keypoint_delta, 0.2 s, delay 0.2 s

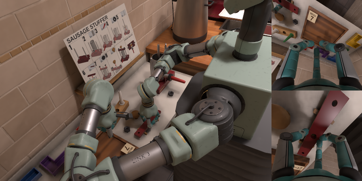R -13 894 708, 0 100 0, 80 0 -60, 26, tips 0 -32 146, 8 13 140, -6 13 140. L -173 665 504, -7 99 13, 34 15 -93, 17, tips 0 17 146, 14 -9 146, -14 -8 146. Base. Camera 921, -7 68 73, 100 10 0

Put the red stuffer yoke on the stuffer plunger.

R499470500512500491489500509t500529487i500479496m501476493 L500500500499499504502501495t500499500i500500500m500500500 B500500500
